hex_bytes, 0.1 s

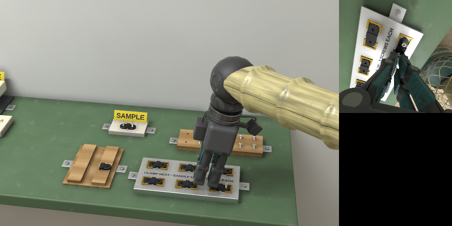R 80 686 833, -17 99 0, -5 -1 -100, 7. Camera 1533, 0 54 84, 100 0 0

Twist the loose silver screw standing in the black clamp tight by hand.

8097D57FE8607F8A3EF5C
